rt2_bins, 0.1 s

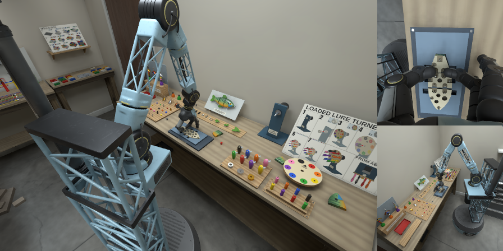R 537 -15 37, 2 20 -98, 93 -37 -6, 16, tips 0 -21 159, 30 95 176, 0 18 160, -30 95 176. Base. Camera -332 -458 773, 73 35 -59, 40 -92 -4

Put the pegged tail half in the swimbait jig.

0 128 129 128 124 129 127 254 128 128 128 128 128 128 128 127 128 128 127 128 128 128 128
